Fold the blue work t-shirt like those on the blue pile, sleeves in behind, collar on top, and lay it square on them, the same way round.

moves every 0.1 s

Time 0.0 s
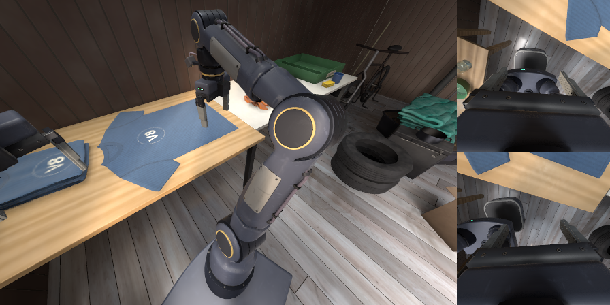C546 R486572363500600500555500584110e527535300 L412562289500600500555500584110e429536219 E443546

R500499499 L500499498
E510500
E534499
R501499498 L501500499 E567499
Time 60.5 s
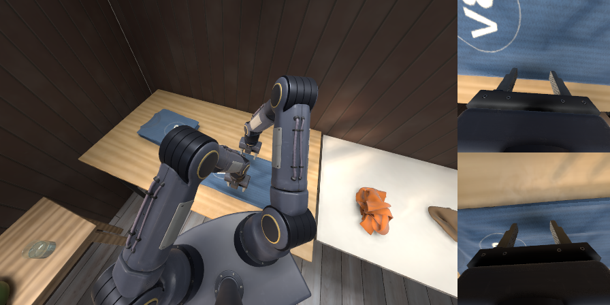C555 R525687374500600500593500462068e537560336 L506687326500600500593500462068e477562293 E480555

R500518498 L501519499
R500517499 L500517499
R500513499 L500513500
R500509499 L499510499
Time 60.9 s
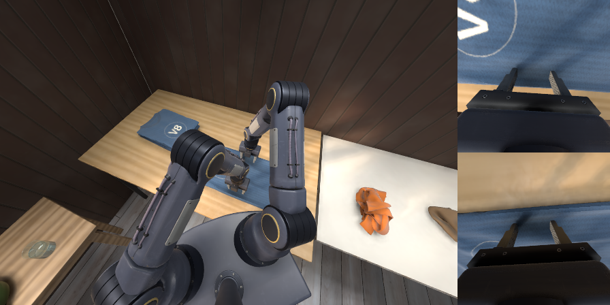C555 R525694374500600500593500462068e535565340 L506694326500600500593500462068e480568296 E480555

R500507498 L499507499
R500504499 L500504499
L500502499
hold
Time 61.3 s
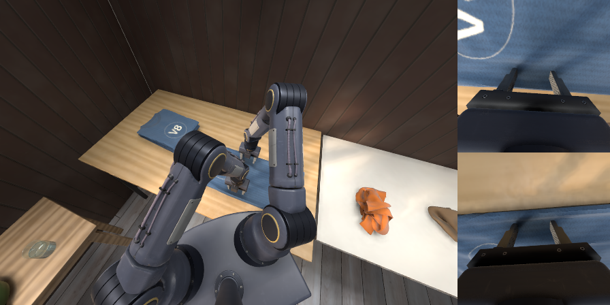C555 R525696374500600500593500462068e535567341 L506696327500600500593500462068e481569297 E480555

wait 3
R500502499500500500497 L500502499500500500497
hold
hold
R500501499500500500508 L500502499500500500496
R500501498500500500497
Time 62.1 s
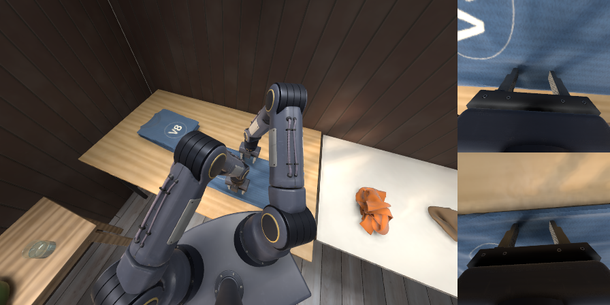C555 R525696374500600500593500462065e535567341 L506696327500600500593500462064e481570297 E480555

L499502499500500500497
hold
R499502499500500500497 L499502498500500500497
hold
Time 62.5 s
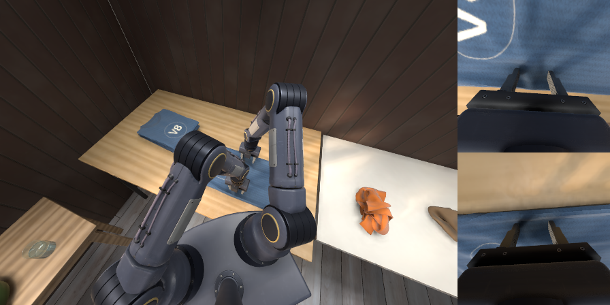C555 R525696374500600500593500462060e535567341 L506696327500600500593500462059e481569297 E480555

R499501499500500500497 L499502499500500500497
hold
R499502498500500500497 L499502498500500500497
hold
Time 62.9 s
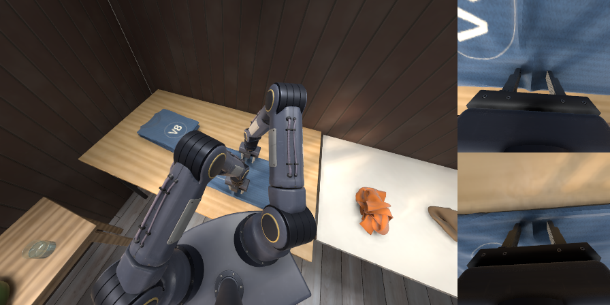C555 R525696374500600500592500462055e535567341 L506696327500600500593500462054e480569297 E480555

R500501498500500500497 L499502498500500500497
hold
R500502499500500500497 L499502498500500500497
hold
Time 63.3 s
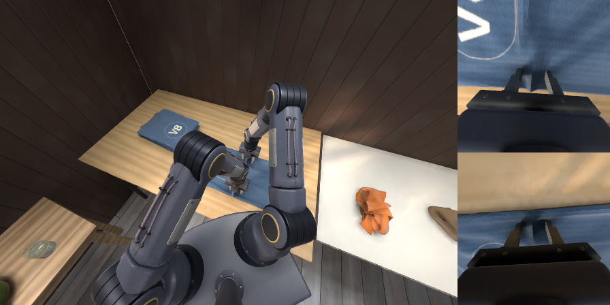C555 R525696374500600500593500462050e535567341 L506696327500600501593500462048e481569297 E480555

R499501498500500500497 L499502499500500500497
hold
R499502499500500500497 L499502498499500500497
hold
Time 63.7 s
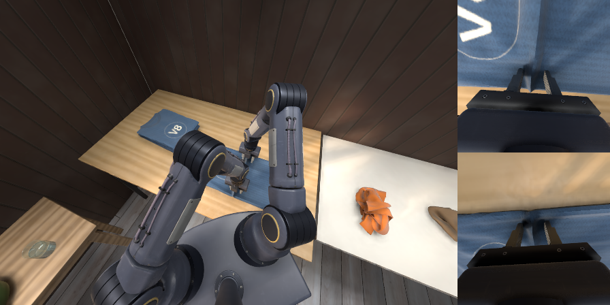C555 R525696374500600500592500462044e535567341 L506696327500600500593500462043e480569297 E480555

R500501498500500500497 L499502499500500500497
hold
R500502499500500500497 L499502498500500500497
hold
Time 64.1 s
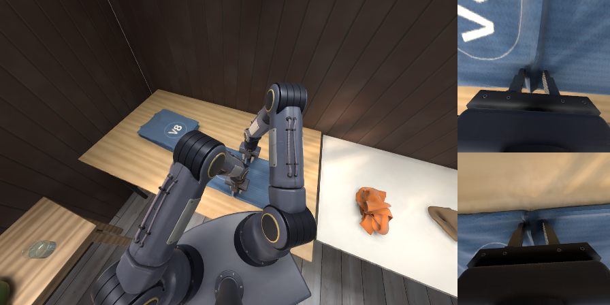C555 R525696374500600500592500462039e535567341 L506696327500600500593500462038e480569297 E480555

R499501498500500500497 L499502498500500500497
hold
R499502499500500500497 L499502498500500500497
hold
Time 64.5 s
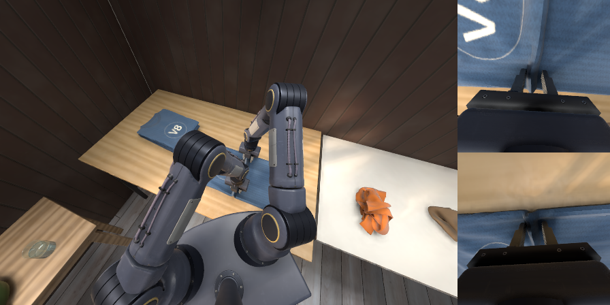C555 R525696374500600500592500462034e535567341 L506696327501600501593500462033e480569297 E480555

R500501498500500500497 L500502498500500501497
hold
R500502498500500500497 L499502499499500500497
hold
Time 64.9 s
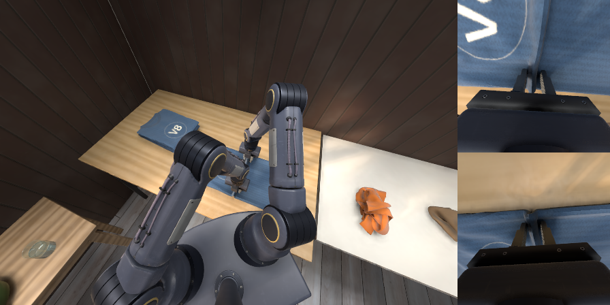C555 R525696374500600500592500462028e535567341 L506696327500600500593500462028e481569297 E480555

R499502499500500500497 L499502499500500500497
hold
R500502498500500500497 L499502498500500500497
hold
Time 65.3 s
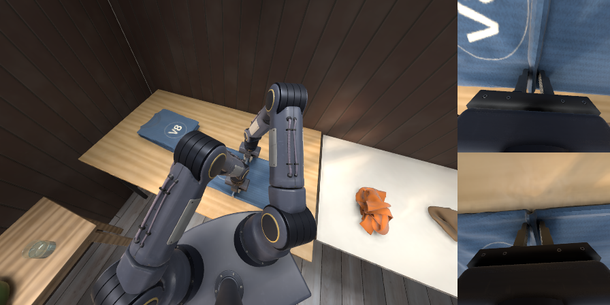C555 R525696374499600500592501462023e536567341 L506696327500600500592500462023e481569297 E480555

R499502499500500499497 L499502498500500500497
hold
R500501498500500500497 L499502498500500500497
hold
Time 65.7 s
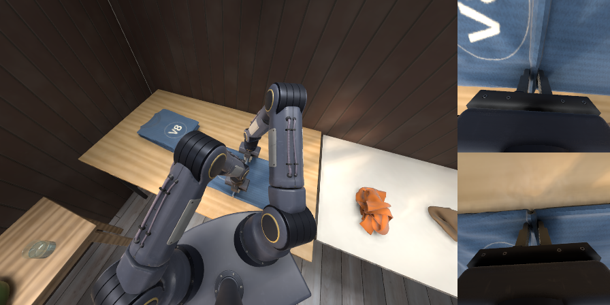C555 R525696374500600500592500462018e535567341 L506696327500600501592500462018e481569297 E480555

R500502498500500500497 L500502498500500500497
hold
R499501499500500500497 L499502498499500500497
hold
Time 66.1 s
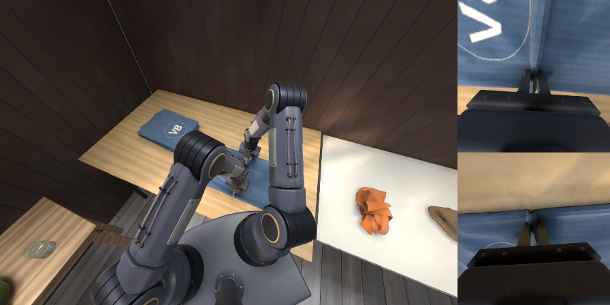C555 R525696374500600500592500462013e535567341 L506696327500600500592500462013e481569297 E480555

R500502498500500500497 L499502499500500500497
hold
R500501498500500500497 L500502498500500500497
hold
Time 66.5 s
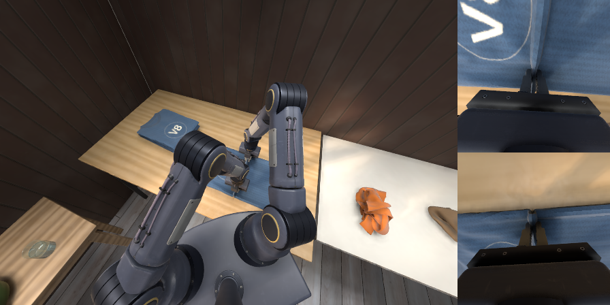C555 R525696374499600500592501462009e535567341 L506696327500600500592500462009e481569297 E480555

hold
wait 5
R500498499 L499498498
R500493499 L499494498
R499489499 L499490499
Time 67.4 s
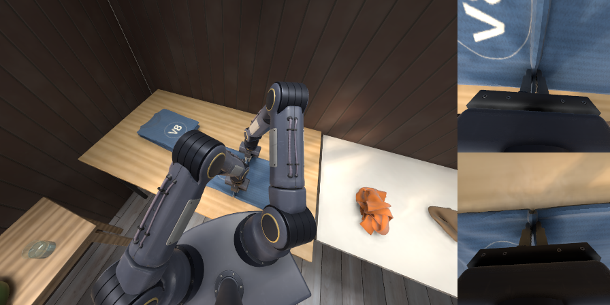C555 R525694374500600500592500462009e536566340 L506694327500600500592500462009e480568296 E480555

R498486499 L499486499500500501500
R498484499500500501500 L498484498
R498483499 L498483499
R498481500501500501500 L498482500501500501500
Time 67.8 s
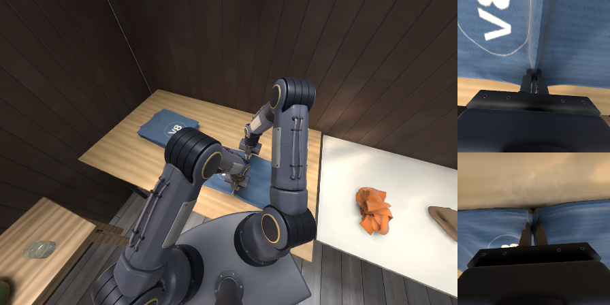C555 R524688374498600500592502462009e537561337 L505687327499600500592501462009e478564294 E480555

R497479500e508488490 L497479500
R496477500500500501500e508488490 L496478500500500501500
R496476500500500501500 L496476500500499501500
R495474501501500501500 L495474500501499502500
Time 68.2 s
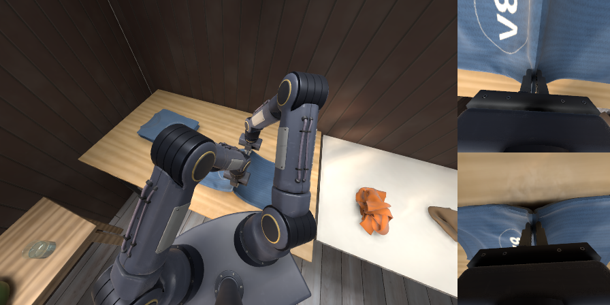C555 R523678374497600501592503462009e540555332 L504678327497600501593503463009e476558290 E480555

R495473501501499501500 L495473500
R495471501 L495472501
R494470502500500502500 L493471501500501501500
R492470502 L492470501501500502500
